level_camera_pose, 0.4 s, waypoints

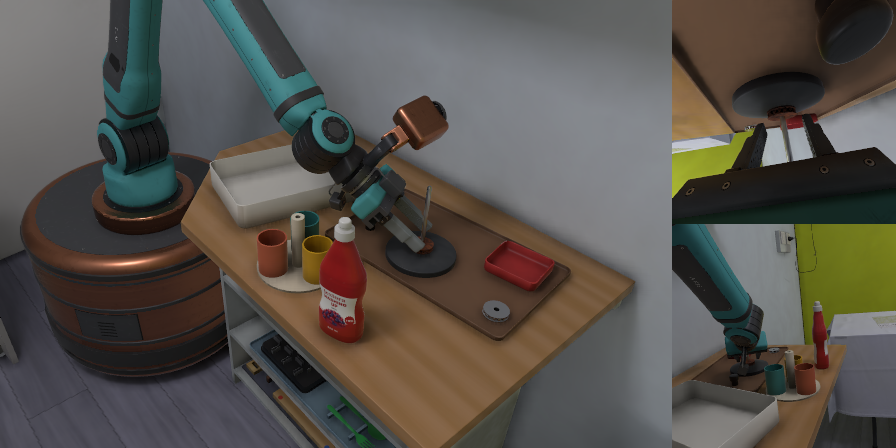R 154 558 784, 74 62 -27, 34 0 94, 50. Camera 1287, 1 57 82, 100 -2 0
R539640446574562473534500594050

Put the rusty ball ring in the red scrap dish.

R540643446574561473534500594050
